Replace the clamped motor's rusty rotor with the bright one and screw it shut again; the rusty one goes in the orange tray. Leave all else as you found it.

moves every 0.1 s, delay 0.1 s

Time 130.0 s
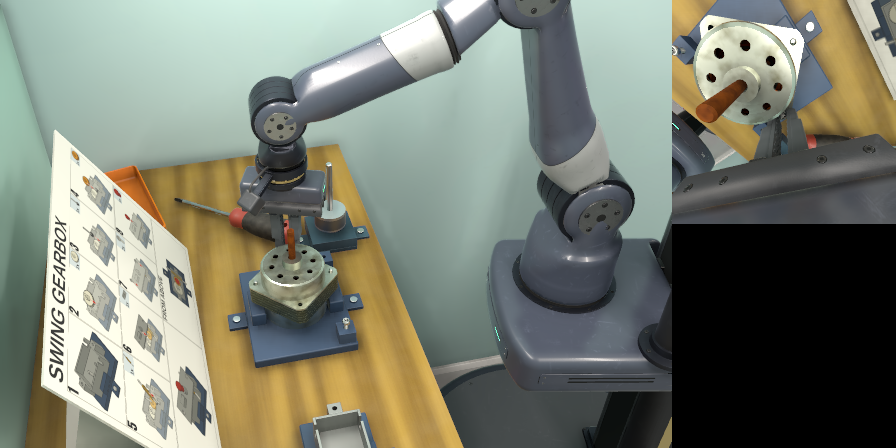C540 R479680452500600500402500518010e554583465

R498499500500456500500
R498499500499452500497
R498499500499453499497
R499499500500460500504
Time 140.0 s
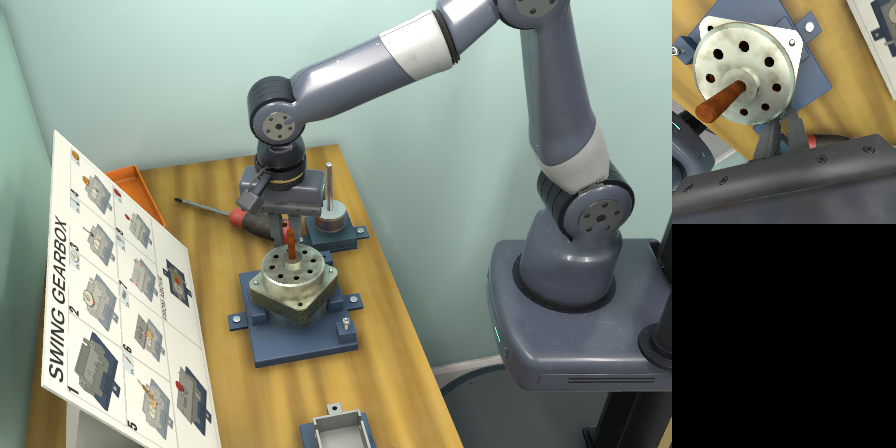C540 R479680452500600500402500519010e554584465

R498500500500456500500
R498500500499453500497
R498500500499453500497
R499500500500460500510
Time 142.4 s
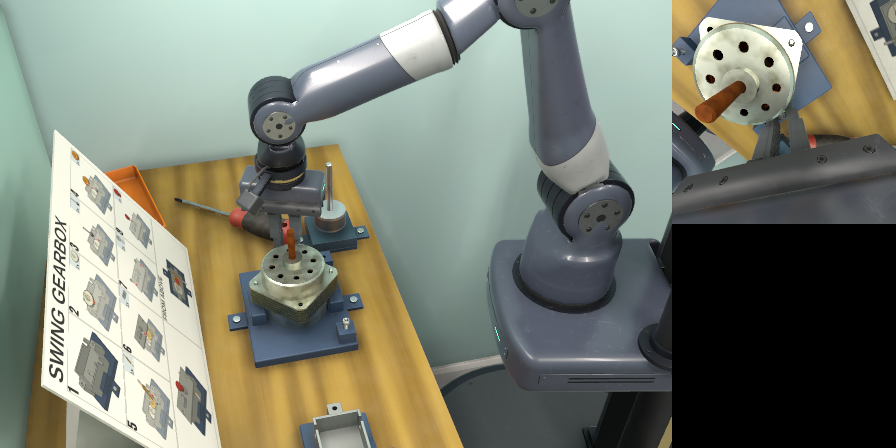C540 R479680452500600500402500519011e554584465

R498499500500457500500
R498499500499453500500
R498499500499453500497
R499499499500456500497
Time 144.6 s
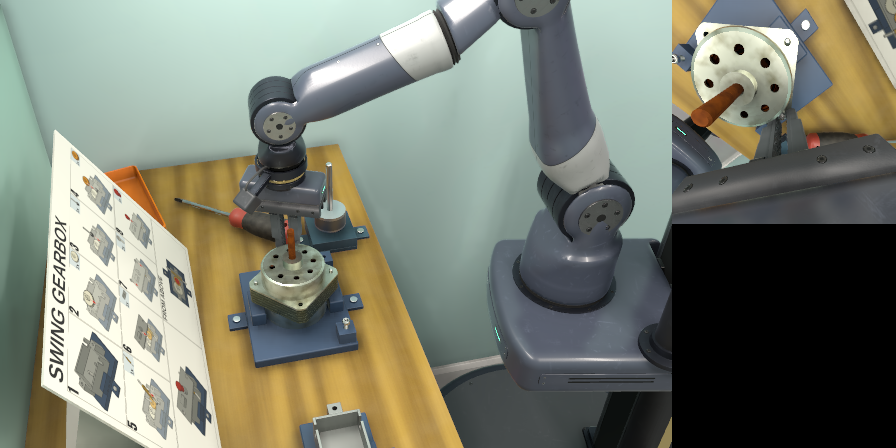C540 R479680452500600500402500520010e554584465

R498499500500457500500
R498499500500453500497
R498499500500453500497
R499499500500460500504
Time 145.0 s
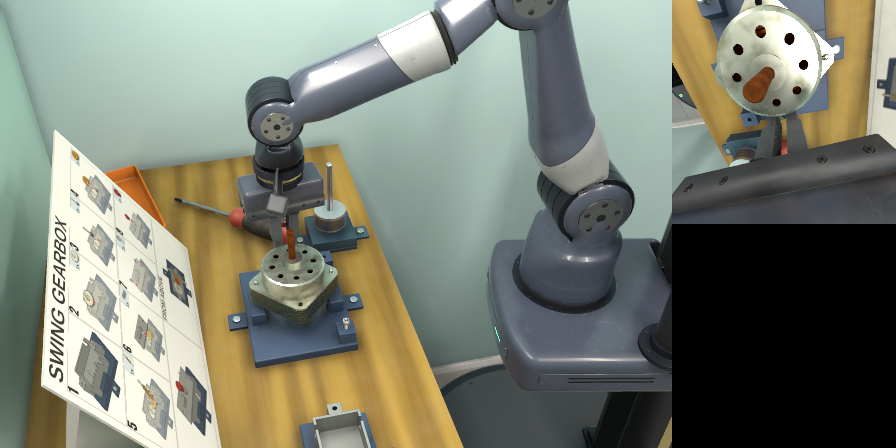C540 R478680452500600500409500458010e553584465

R501499501500492500500
R502499501500527500500
R503500501500544500500
R503500501500547500500
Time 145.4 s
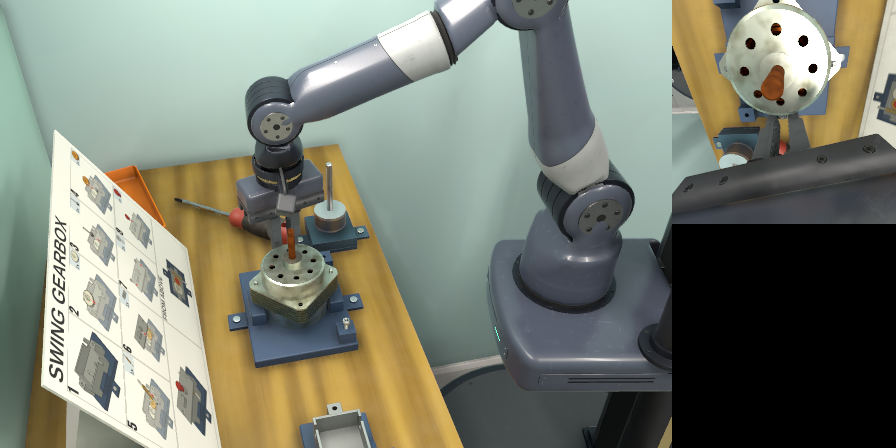C540 R478680452500600500408500462014e553584465

R503499501500547501500
R502499501500540501493
R501500500500508500500
R499500500500473499500
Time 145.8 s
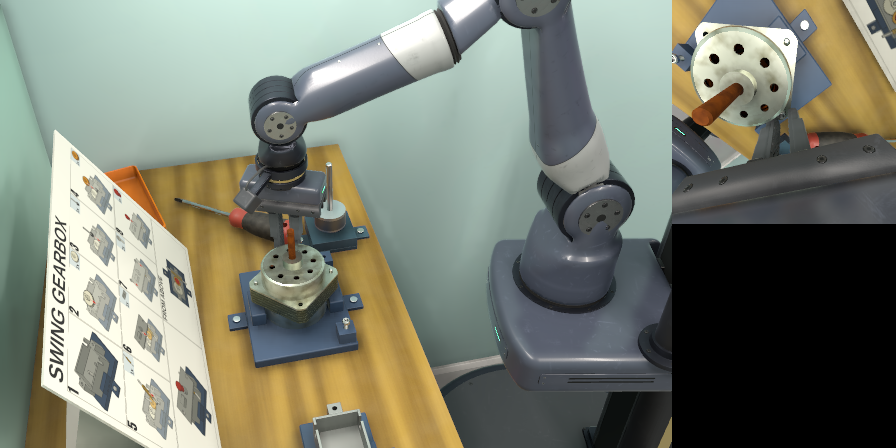C540 R479680452500600500402500520014e554583465

R498500500500457500500
R499500500499454500500
R498500500499454500500
R499500500500460500504
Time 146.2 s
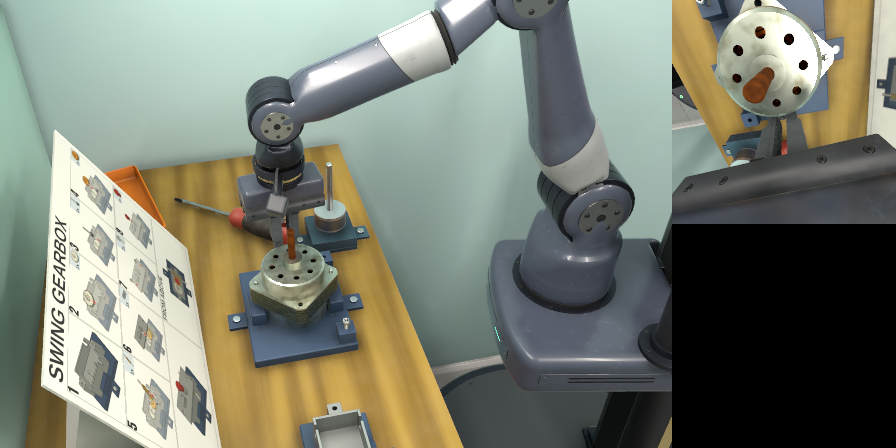C540 R478680452500600500409500459010e553584465

R500500501500492500500
R502500502500527500500
R503499502500543501500
R503499501501547501500
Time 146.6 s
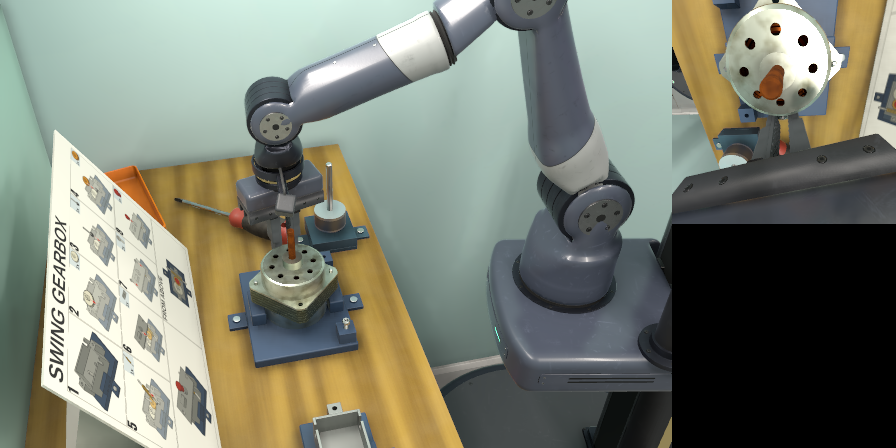C540 R478680452500600500407500462014e553584465

R503499500501547500500
R502500500500540500493
R501500501500507500500
R499499501500473500500
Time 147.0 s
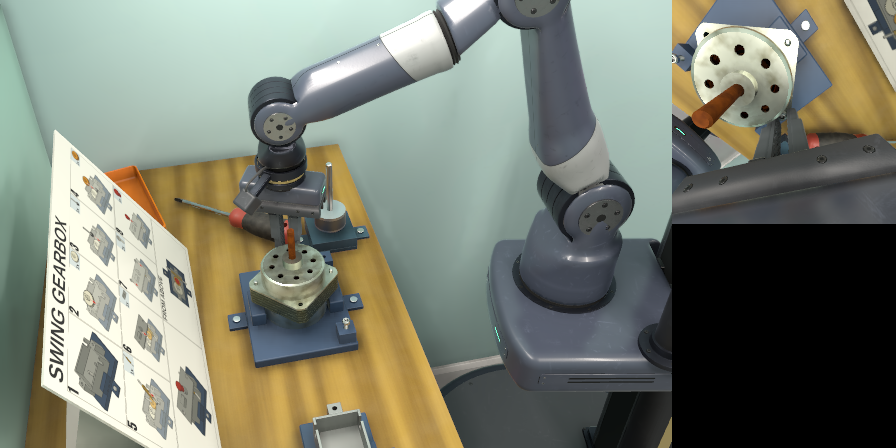C540 R479680452500600500402500520010e554584465

R498499501500456500500
R498499500499454500500
R498499500499454500497
R499499500500461500504
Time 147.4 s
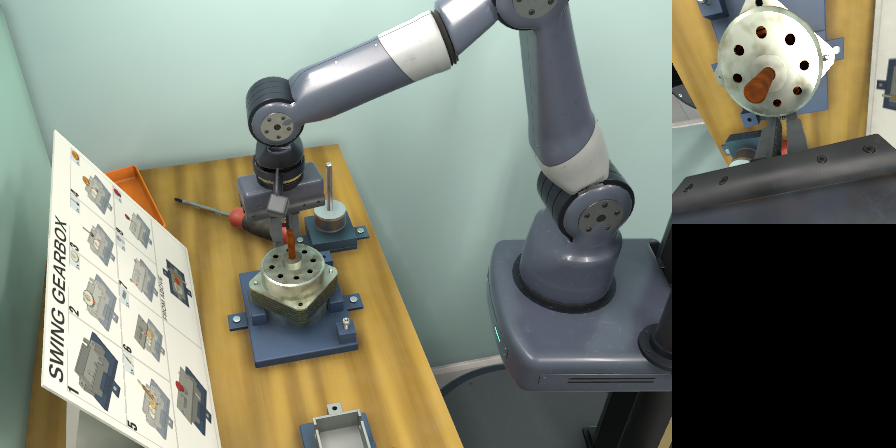C540 R478680452500600500409500459010e553584465

R500499501500492500500
R502499502500527500500
R503499502500543500500
R503499502500547500500
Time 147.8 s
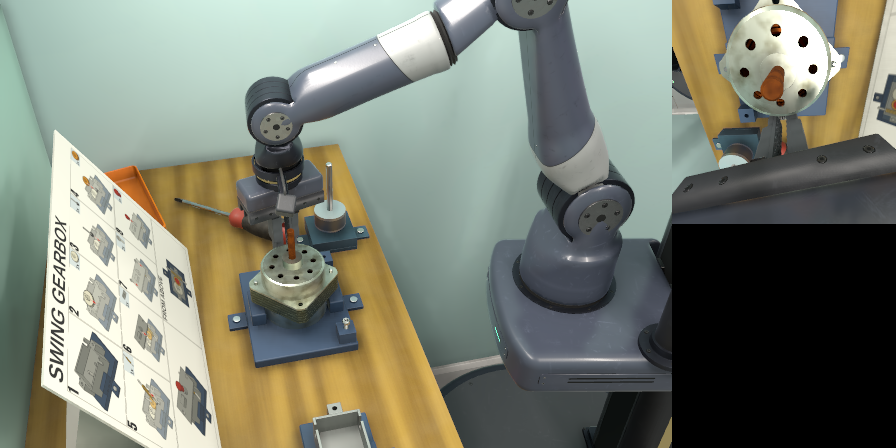C540 R478680452500600500408500461010e553584465

R503499501501548500500
R503500500501541500493
R501500500500509500500
R499500501500474500500
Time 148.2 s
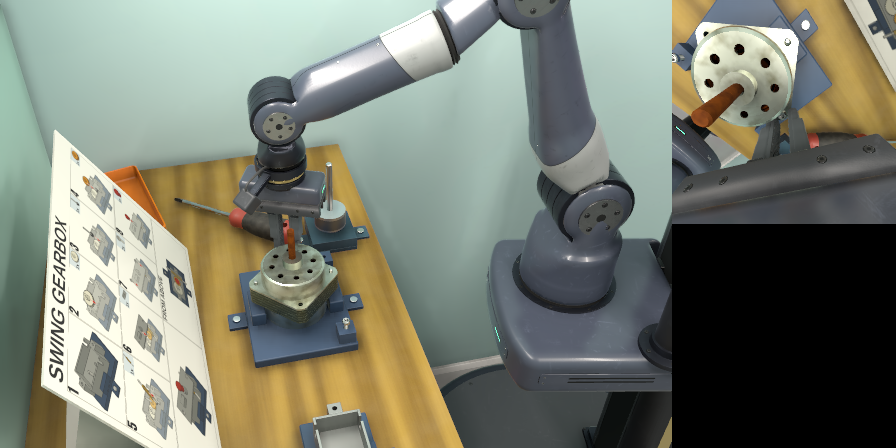C540 R479680452500600500402500520011e554584465

R498499500500456500500
R498499500499452500500
R498500500499454500497
R499500500500460500504
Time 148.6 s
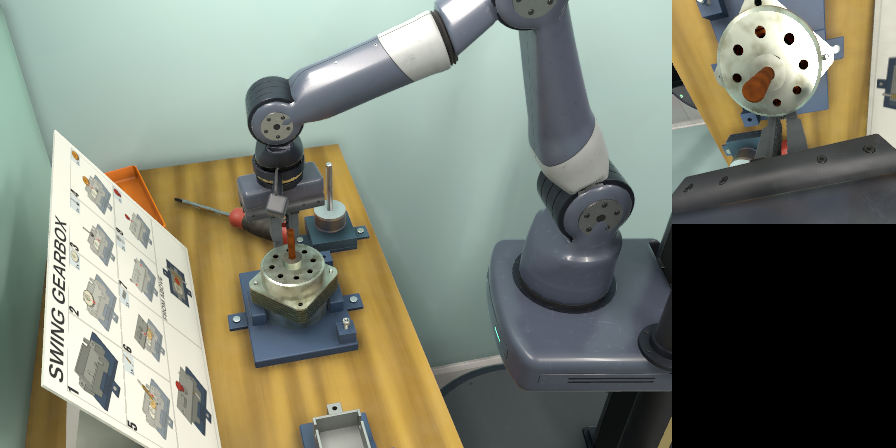C540 R478680452500600500409500458010e553584465

R501500501500492500500
R502499501500527500500
R502499501500543501500
R503499501500546501500
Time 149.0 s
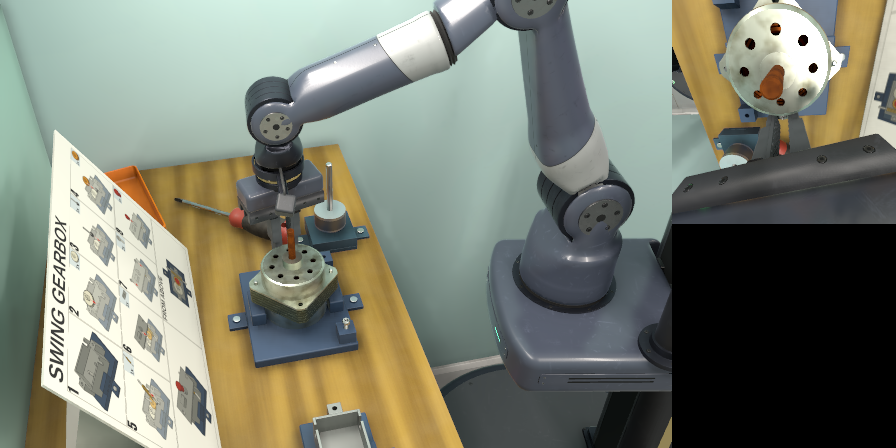C540 R478680452500600500407500462014e553584465

R503499501500547500500
R502500500500540500493
R501500500500507500500
R500500501500473500500
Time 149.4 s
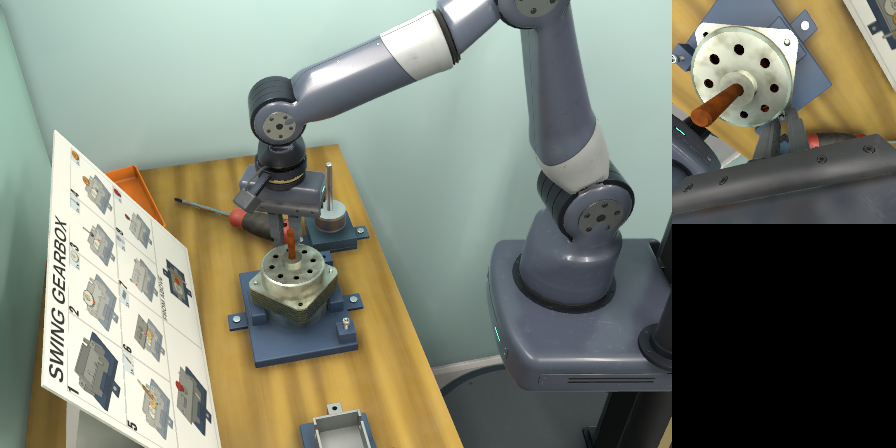C540 R479680452500600500402500520010e554584465

R498499501500457500500
R498499500500454500500
R498499500500454500497
R499499500500459500504
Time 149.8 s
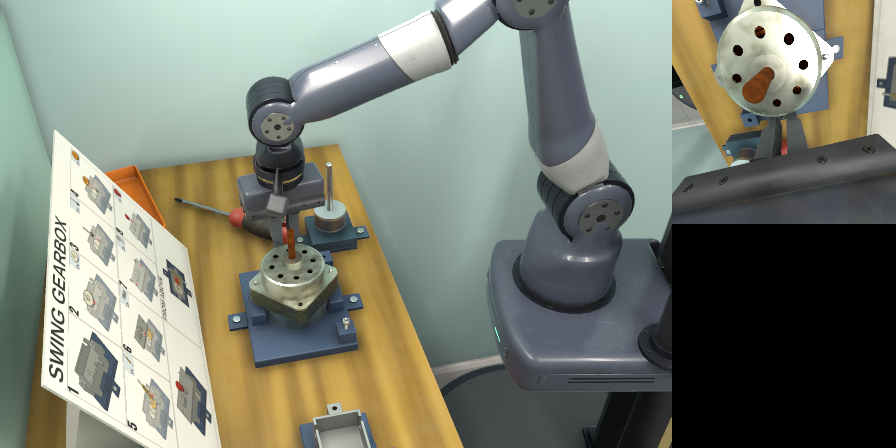C540 R478680452500600500409500459010e553584465

R501499501500492500500
R502499502500527500500
R503499502500544500500
R503499501500547500500
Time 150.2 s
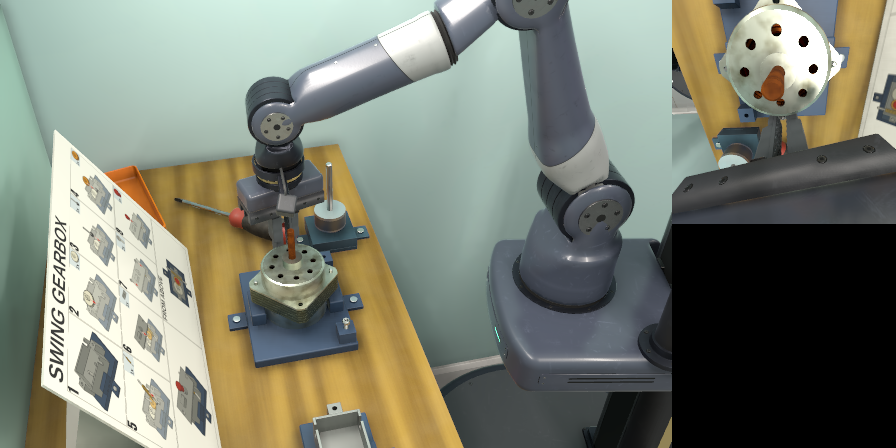C540 R478680452500600500408500461010e553584465

R503500501500547500500
R503500500500540500493
R501499500500508500500
R498499500500472500500
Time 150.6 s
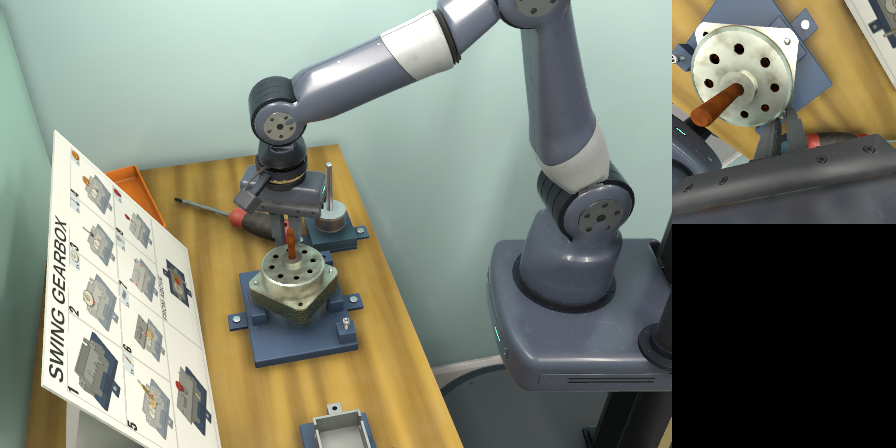C540 R479680452500600500402500521010e554583465

R498499500500456500500
R498499500500453500496
R498499500500453500500
R499499499499457500500
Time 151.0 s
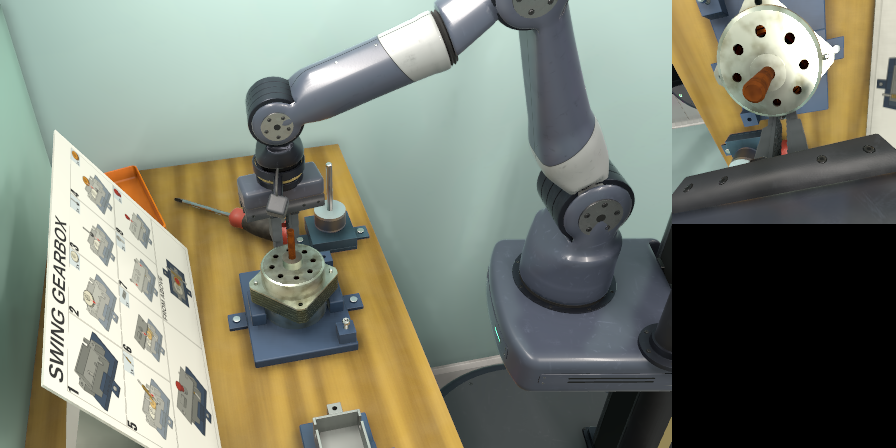C540 R478680452500600500409500459010e553584465

R500499500500472500500
R501499500500490500500
hold
hold
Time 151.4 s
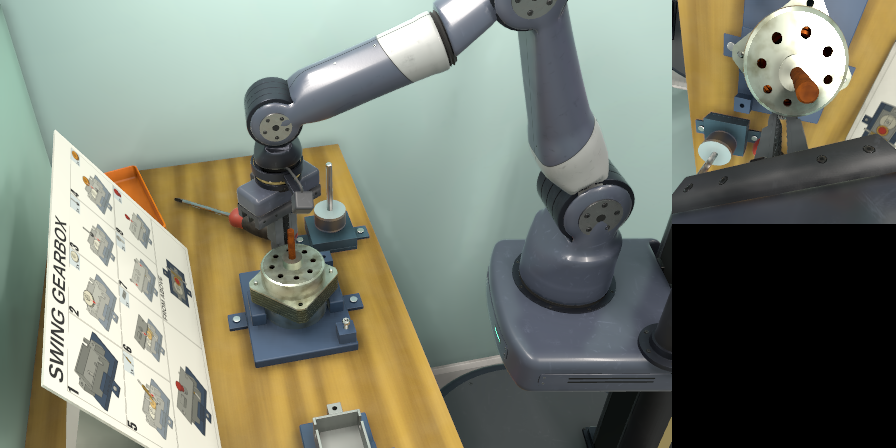C540 R478680452499600500427500431010e553584465

R502499501500520500510
R503499502500539500504
R503499501500546500500
R503500501500546500500
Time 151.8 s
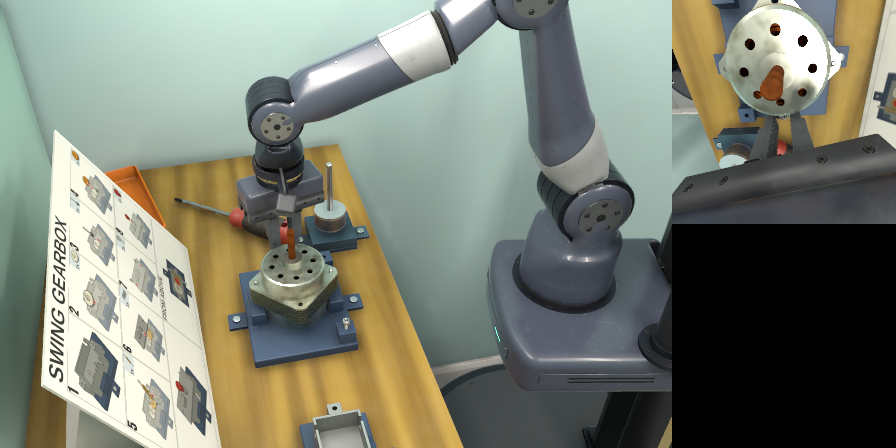C540 R478680452500600500408500462014e553584465

R503500501500547500500
R503499501500541500493
R501499500500509500500
R499499500500473500500
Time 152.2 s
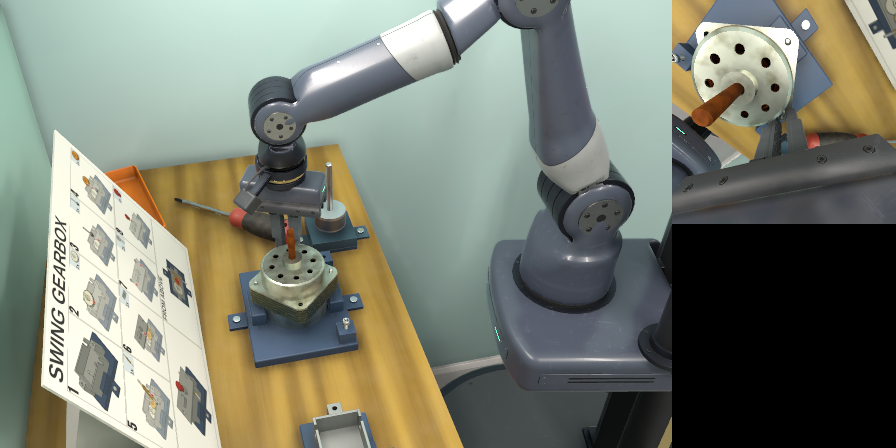C540 R479680452500600500402500521010e554584465

R498499500500456500500
R498499500499453500497
R498499500499453500497
R499499500500459500510
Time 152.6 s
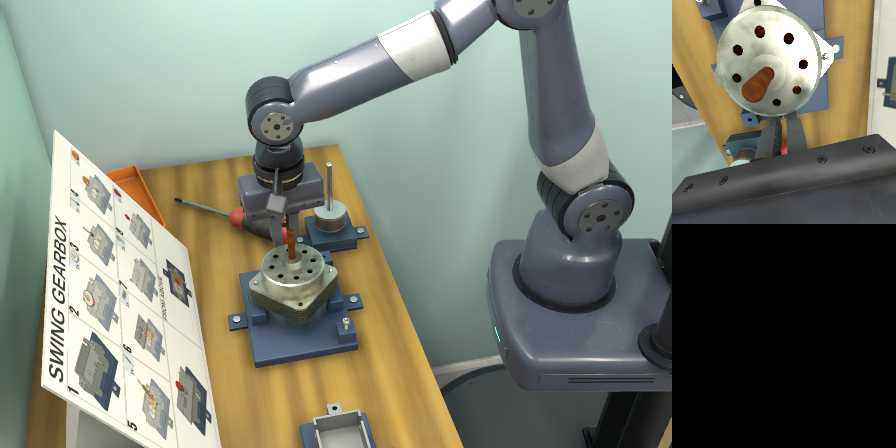C540 R478680452500600500409500458010e553584465

R501499500500493500504
R502500501500527500500
R503500502500543500500
R503499501500547501500
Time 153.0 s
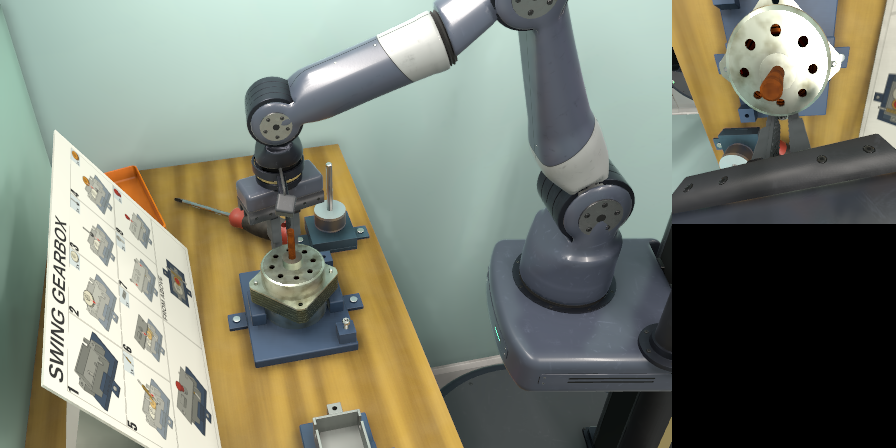C540 R478680452500600500408500462014e553584465

R503499501500547501500
R502500500500540500493
R501500500500507500500
R499500500500473500500
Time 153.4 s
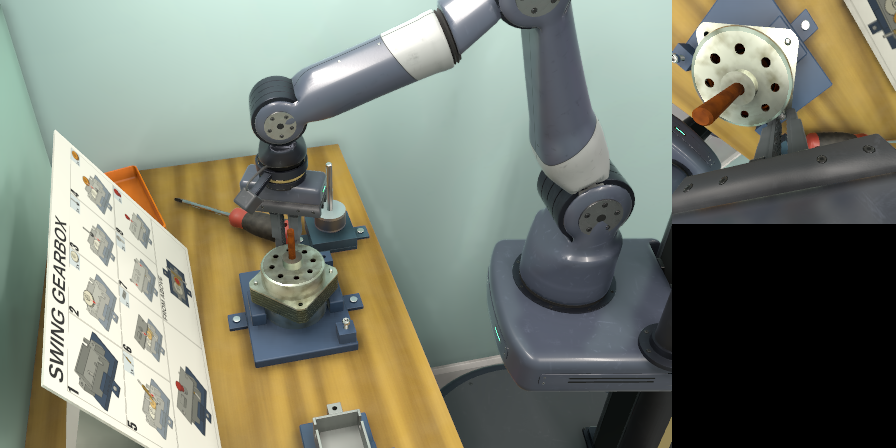C540 R479680452500600500402500520010e554583465

R498500500500456499500
R498500500500453499497
R498500500500454500497
R499500500499459500504
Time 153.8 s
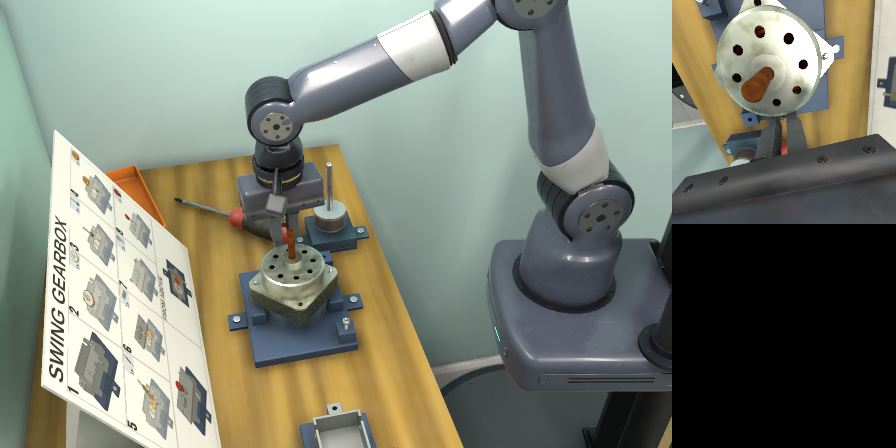C540 R478680452500600500409500459010e553584465

R501500500500492500500
R502499501500527501500
R502499501500544501500
R502499502500547500500
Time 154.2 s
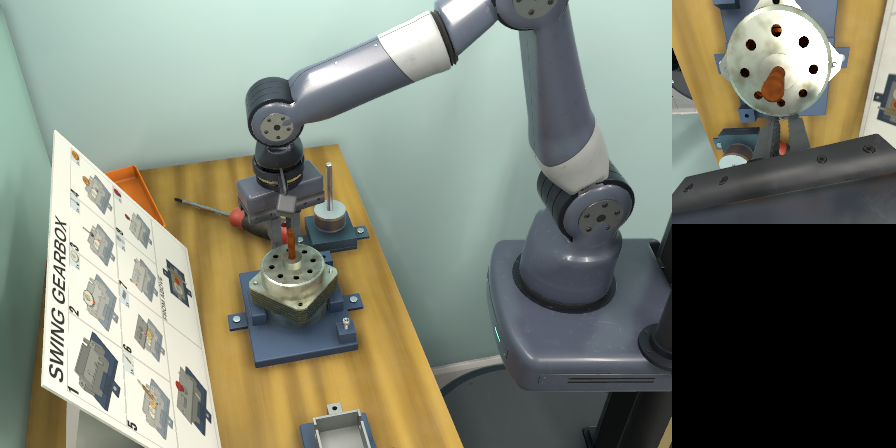C540 R478680452500600500407500462014e553584465

R503500501500546500500
R503500500500540500493
R501499500500507500500
R499499501500473500500
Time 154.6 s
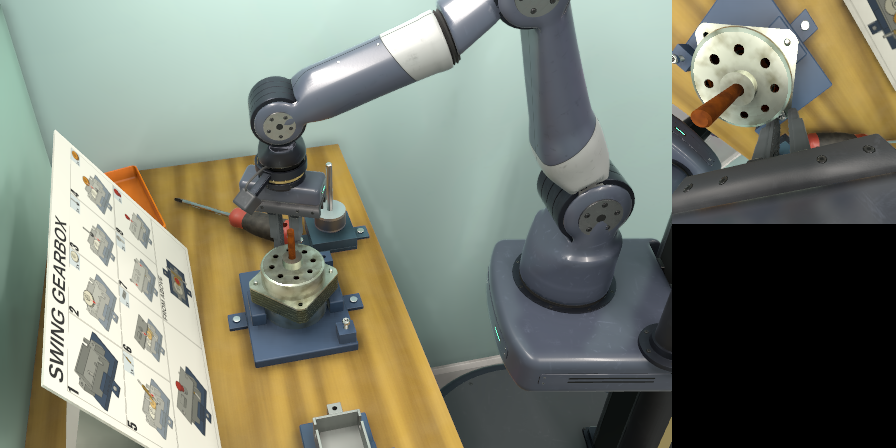C540 R479680452500600500402500520011e554584465

R498499501500457500500
R498499500500453500500
R498499500500453500497
R499499500500459500504
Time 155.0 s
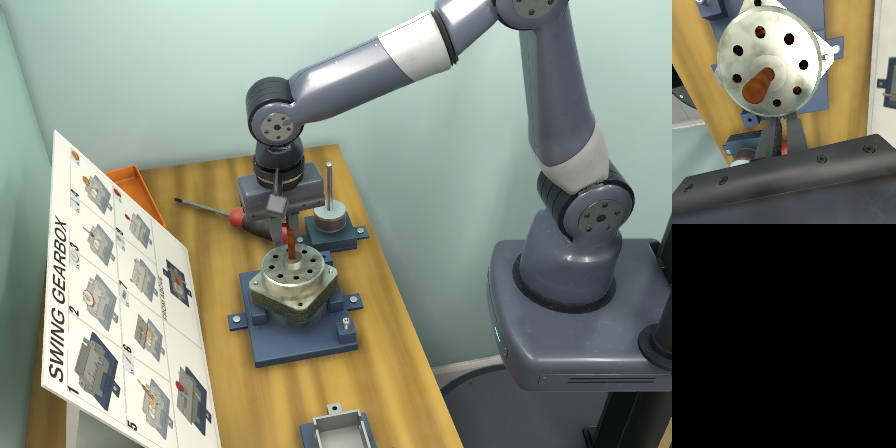C540 R478680452500600500409500459010e553584465

R501499501500492500500
R502500501500527500500
R502500501500544500500
R503500501500547500500
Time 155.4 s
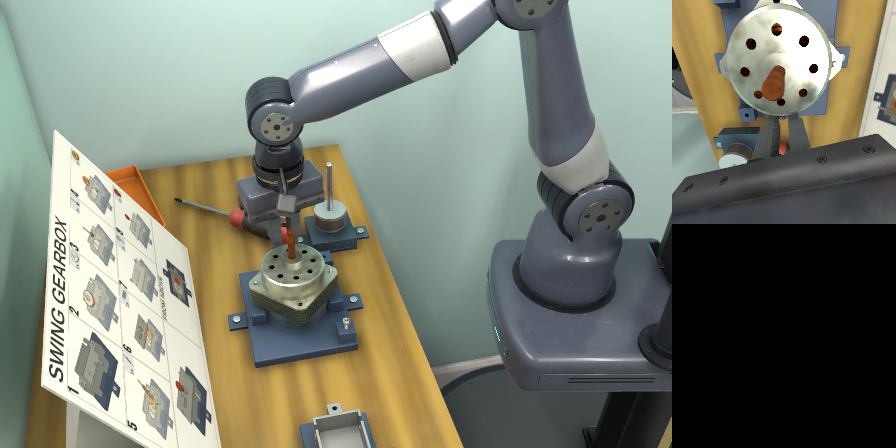C540 R478680452500600500408500462014e553584465

R503499501500547501500
R503499501500541501493
R501500500500507500500
R499500500500473500500
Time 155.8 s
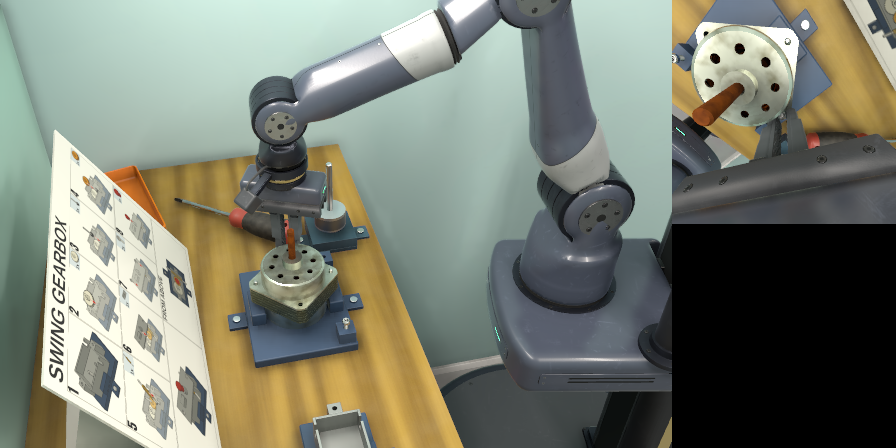C540 R479680452500600500402500520010e554583465

R498500500500457500500
R498500500500453499497
R499500500500454499497
R499500500499460500510
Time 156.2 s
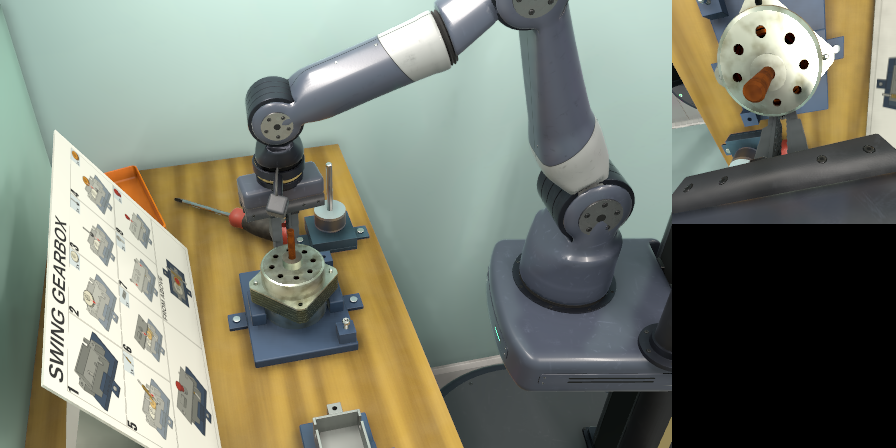C540 R478680452500600501409500458010e553584465

R501500500499492500504
R502499501500527500500
R502499501501544500500
R503499501500547500500
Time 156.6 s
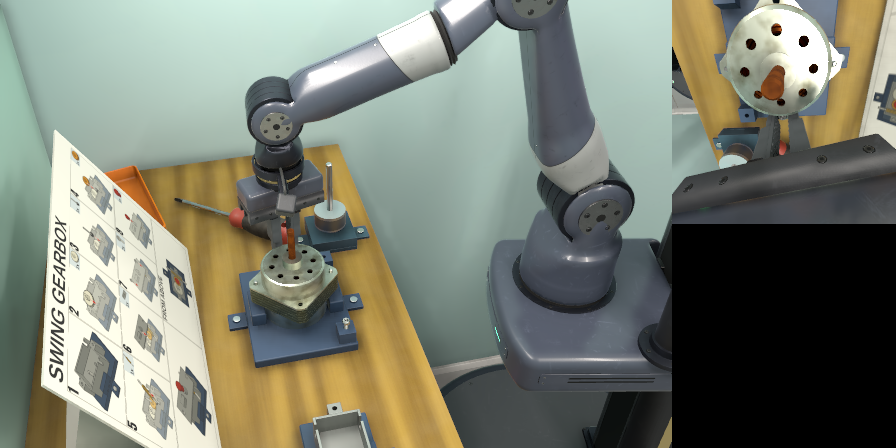C540 R478680452500600500407500462014e553584465

R503500501500546501500
R503499501500540501493
R501499500500508500500
R499499500500474499500
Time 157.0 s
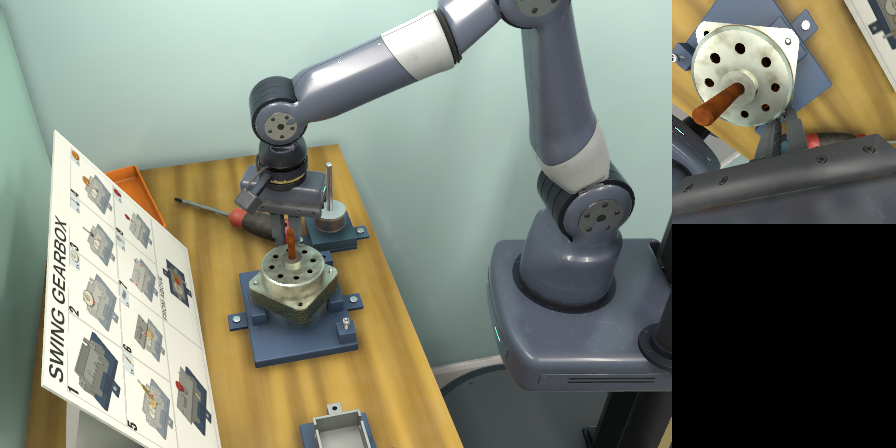C540 R479680452500600500402500520010e554583465

R498499500500457500500
R498499500500454500497
R498499500499453500497
R499499500499460500504
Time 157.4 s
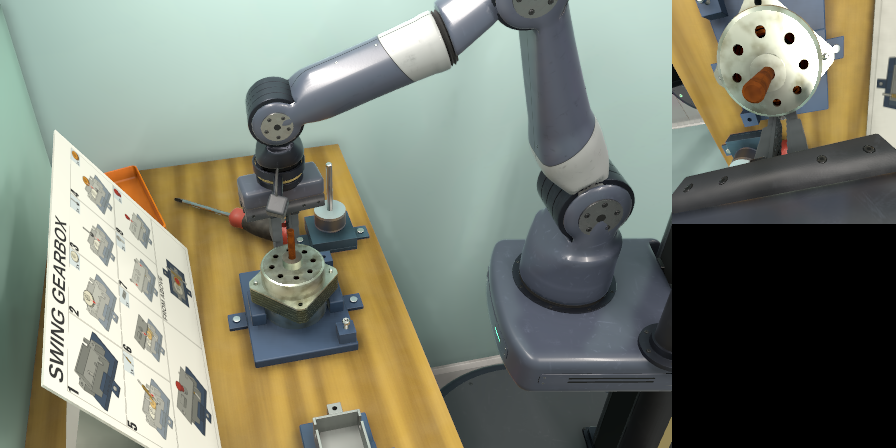C540 R478680452500600500409500459010e553584465

R501499500500491500500
R502499501500526500500
R503500501500543500500
R503500501500547500500
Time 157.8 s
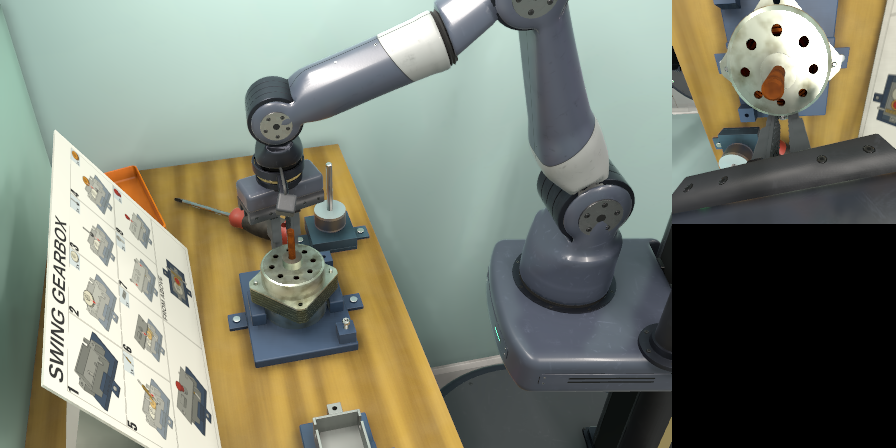C540 R478680452500600500408500461014e553584465

R503500501501547500500
R502499501501541500493
R501499500500508500500
R499500501499473500500
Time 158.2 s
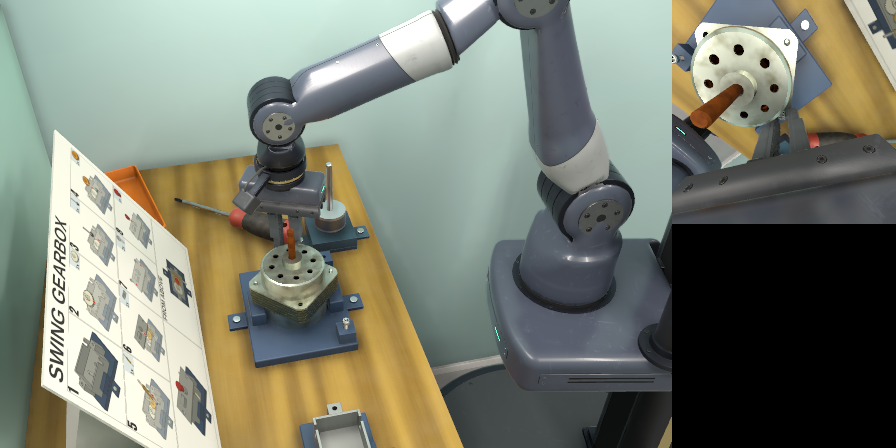C540 R479680452501600500402500520011e554584465

R498500501499456500500
R498500500500453500500
R498500500500454500497
R499499500500456500495
